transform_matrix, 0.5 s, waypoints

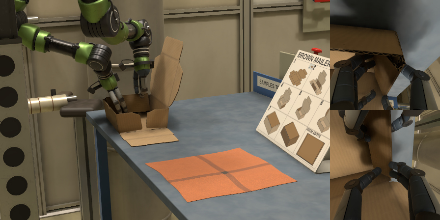R 393 185 90, 3 32 -95, 8 94 32, 16, tips 0 -17 145, 12 16 147, -12 16 147. L 313 201 33, 34 -4 -94, 8 100 -1, 35, tips 0 22 144, 12 -32 145, -12 -28 146. Base. Camera -243 -1759 536, 34 91 -25, 93 -36 -4
right matrix: -0.997 0.076 0.029 0.393 0.081 0.944 0.321 0.185 -0.003 0.322 -0.947 0.090; gripper: 0.016; thumb: 0.000 -0.017 0.145; index: 0.012 0.016 0.147; middle: -0.012 0.016 0.147
left matrix: -0.935 0.083 0.344 0.313 0.073 0.996 -0.042 0.201 -0.346 -0.014 -0.938 0.033; gripper: 0.035; thumb: 0.000 0.022 0.144; index: 0.012 -0.032 0.145; middle: -0.012 -0.028 0.146
base: 0.000 0.000 0.000

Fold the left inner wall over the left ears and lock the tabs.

right matrix: -0.997 0.075 0.020 0.390 0.078 0.953 0.293 0.183 0.003 0.294 -0.956 0.088; gripper: 0.014; thumb: 0.000 -0.020 0.145; index: 0.012 0.012 0.146; middle: -0.012 0.012 0.146
left matrix: -0.937 0.075 0.342 0.313 0.071 0.997 -0.023 0.203 -0.343 0.002 -0.939 0.028; gripper: 0.020; thumb: 0.000 0.017 0.143; index: 0.012 -0.024 0.145; middle: -0.012 -0.020 0.145
